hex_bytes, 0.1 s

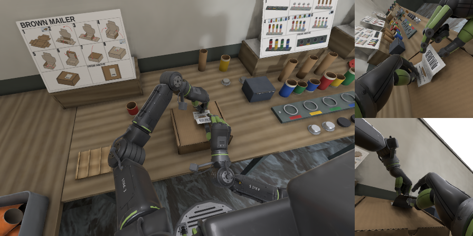R 107 550 387, -19 34 92, 21 -90 38, 11, tips 17 28 125, 15 65 126, 6 43 74, -10 40 66, -21 39 60. L 83 590 468, 5 100 5, -98 6 -19, 0, tips 15 -56 120, 24 -51 124, 5 -41 119, -10 -43 56, -22 -42 51. Base. Camera 686, -2 81 59, 100 3 0

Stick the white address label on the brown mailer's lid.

7EF7D87A6800800800E327F380A804800800800800800800800800800800800800800800800800800800FFF7EB86883B8167B982B7FC7CC81C8008007F38037F77F0800800800
